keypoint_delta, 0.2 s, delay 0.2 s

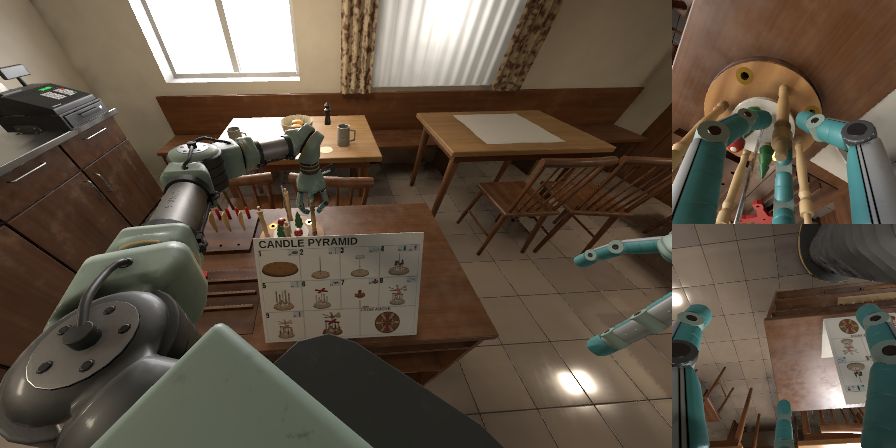R 375 277 124, 0 100 0, -84 0 54, 142, tips 0 -82 147, 71 41 147, -71 41 147. L -82 504 598, -2 100 0, 94 2 -34, 29, tips 0 22 146, 20 -11 147, -19 -11 147. Base. Head 33 44. Camera 668, 0 70 72, 100 0 0

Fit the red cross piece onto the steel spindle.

R500500500 L500418501547501483453499516t500525500i522487500m478487500 B500500500 E500500
